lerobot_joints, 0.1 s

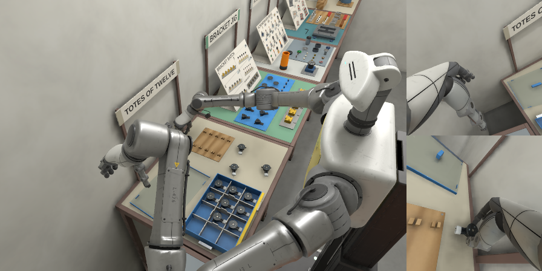R joints 46 35 -39 56 79 -49 -53, 785 -292 46, 16 -4 -99, 53 84 5, 19, tips 14 26 134, 17 75 135, 7 47 73, -11 44 65. L joints 55 66 -21 126 67 -102 57, 602 306 490, 0 0 -100, -100 0 0, 104, tips 9 10 133, 25 -112 135, 6 -113 135, -11 -113 131. Torso joints 831. Base. Camera 185 668 1133, 32 -64 -70, -91 -41 -3
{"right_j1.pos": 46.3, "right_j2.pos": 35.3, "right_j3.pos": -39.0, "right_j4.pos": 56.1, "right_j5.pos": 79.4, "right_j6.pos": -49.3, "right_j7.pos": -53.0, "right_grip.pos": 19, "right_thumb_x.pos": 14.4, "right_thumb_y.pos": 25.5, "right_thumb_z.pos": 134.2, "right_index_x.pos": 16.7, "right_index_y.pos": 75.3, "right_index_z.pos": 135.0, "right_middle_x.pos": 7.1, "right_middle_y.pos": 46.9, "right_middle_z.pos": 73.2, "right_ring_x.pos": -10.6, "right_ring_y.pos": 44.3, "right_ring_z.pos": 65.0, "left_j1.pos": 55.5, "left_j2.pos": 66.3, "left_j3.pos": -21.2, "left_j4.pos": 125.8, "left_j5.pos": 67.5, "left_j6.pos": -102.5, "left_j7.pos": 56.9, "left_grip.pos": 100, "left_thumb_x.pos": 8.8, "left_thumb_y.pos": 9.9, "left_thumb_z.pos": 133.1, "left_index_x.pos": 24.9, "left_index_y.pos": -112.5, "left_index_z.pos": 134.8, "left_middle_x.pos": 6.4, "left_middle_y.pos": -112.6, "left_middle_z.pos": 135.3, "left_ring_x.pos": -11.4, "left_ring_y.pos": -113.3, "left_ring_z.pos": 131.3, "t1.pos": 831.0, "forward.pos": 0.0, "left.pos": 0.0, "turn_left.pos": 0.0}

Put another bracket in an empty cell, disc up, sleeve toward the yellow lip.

{"right_j1.pos": 44.5, "right_j2.pos": 39.1, "right_j3.pos": -39.5, "right_j4.pos": 67.9, "right_j5.pos": 75.3, "right_j6.pos": -51.3, "right_j7.pos": -43.3, "right_grip.pos": 4, "right_thumb_x.pos": 14.3, "right_thumb_y.pos": 29.6, "right_thumb_z.pos": 132.8, "right_index_x.pos": 16.4, "right_index_y.pos": 72.0, "right_index_z.pos": 134.5, "right_middle_x.pos": 7.0, "right_middle_y.pos": 46.9, "right_middle_z.pos": 73.1, "right_ring_x.pos": -10.6, "right_ring_y.pos": 44.4, "right_ring_z.pos": 64.9, "left_j1.pos": 55.4, "left_j2.pos": 66.4, "left_j3.pos": -21.2, "left_j4.pos": 125.9, "left_j5.pos": 67.5, "left_j6.pos": -102.5, "left_j7.pos": 56.9, "left_grip.pos": 100, "left_thumb_x.pos": 8.8, "left_thumb_y.pos": 9.9, "left_thumb_z.pos": 133.1, "left_index_x.pos": 24.9, "left_index_y.pos": -112.5, "left_index_z.pos": 134.8, "left_middle_x.pos": 6.4, "left_middle_y.pos": -112.6, "left_middle_z.pos": 135.3, "left_ring_x.pos": -11.4, "left_ring_y.pos": -113.3, "left_ring_z.pos": 131.3, "t1.pos": 831.0, "forward.pos": 0.1, "left.pos": 0.2, "turn_left.pos": 0.0}
